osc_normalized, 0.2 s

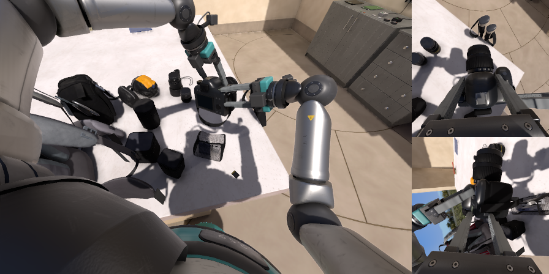R 447 96 339, 21 86 -47, -27 -42 -87, 37. L 519 160 333, 29 -31 -90, -27 -93 24, 72. Camera 78 26 651, 53 20 -82, 36 -93 0

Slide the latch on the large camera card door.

[0.003, -0.005, -0.002, -0.004, 0.008, -0.002, -0.10, 0.000, 0.000, 0.000, 0.000, 0.000, 0.000, -0.54]
